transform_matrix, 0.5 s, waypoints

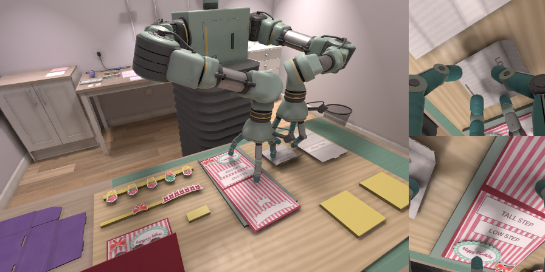R 467 -116 41, 0 -7 -100, -6 -100 7, 142, tips 0 -80 147, 70 40 147, -70 40 146. L 462 34 63, 1 1 -100, 100 -6 1, 40, tips 0 28 147, 25 -14 147, -24 -14 147. Base. Camera 850 -472 459, -76 37 -53, 47 88 -6
right matrix: 0.998 -0.062 -0.004 0.467 -0.062 -0.996 -0.067 -0.116 0.000 0.067 -0.998 0.041; gripper: 0.142; thumb: 0.000 -0.080 0.147; index: 0.070 0.040 0.147; middle: -0.070 0.040 0.146
left matrix: 0.063 0.998 0.009 0.462 0.998 -0.064 0.015 0.034 0.015 0.008 -1.000 0.063; gripper: 0.040; thumb: 0.000 0.028 0.147; index: 0.025 -0.014 0.147; middle: -0.024 -0.014 0.147
base: 0.000 0.000 0.000

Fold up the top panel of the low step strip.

right matrix: 0.998 -0.062 -0.005 0.465 -0.062 -0.996 -0.068 -0.117 -0.001 0.068 -0.998 0.039; thumb: 0.000 -0.079 0.147; index: 0.070 0.040 0.146
left matrix: 0.061 0.955 0.291 0.425 0.998 -0.060 -0.013 0.032 0.005 0.291 -0.957 0.029; gripper: 0.039; thumb: 0.000 0.027 0.146; index: 0.025 -0.014 0.146; middle: -0.024 -0.014 0.146
